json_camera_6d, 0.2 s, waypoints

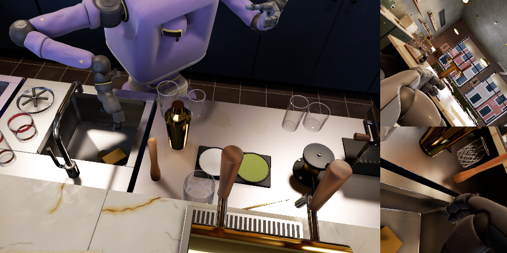R -297 -30 1236, -34 68 65, 62 68 -38, 83, tips 16 -11 104, 26 91 107, 7 91 107. L 228 -377 1118, -87 28 -41, -47 -69 54, 83, tips 17 11 104, 26 -92 107, 7 -92 107. Camera 1212, 3 -64 -77
{"right": {"position": [-0.297, -0.030, 1.236], "rotation": [0.703, -0.279, 0.654, 0.625, 0.681, -0.382], "gripper": 0.083, "thumb": [0.016, -0.011, 0.104], "index": [0.026, 0.091, 0.107], "middle": [0.007, 0.091, 0.107]}, "left": {"position": [0.228, -0.377, 1.118], "rotation": [0.129, -0.666, -0.734, -0.475, -0.692, 0.544], "gripper": 0.083, "thumb": [0.017, 0.011, 0.104], "index": [0.026, -0.092, 0.107], "middle": [0.007, -0.092, 0.107]}}

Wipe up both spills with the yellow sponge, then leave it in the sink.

{"right": {"position": [-0.294, -0.053, 1.215], "rotation": [0.704, -0.279, 0.653, 0.624, 0.683, -0.381], "gripper": 0.082, "thumb": [0.016, -0.011, 0.104], "index": [0.026, 0.091, 0.107], "middle": [0.007, 0.091, 0.107]}, "left": {"position": [0.228, -0.377, 1.118], "rotation": [0.129, -0.666, -0.735, -0.475, -0.692, 0.544], "gripper": 0.083, "thumb": [0.017, 0.011, 0.104], "index": [0.026, -0.092, 0.107], "middle": [0.007, -0.092, 0.107]}}
